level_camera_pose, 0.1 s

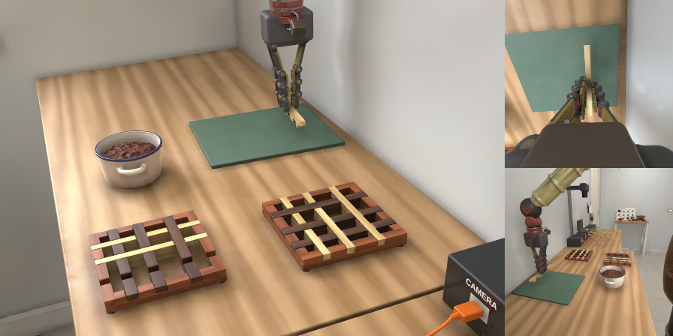R 52 451 1123, 1 100 0, 97 -1 25, 10. Base. Camera 524, -2 47 88, 100 5 0
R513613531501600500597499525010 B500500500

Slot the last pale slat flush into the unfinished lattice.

R508611518500600500599500510007
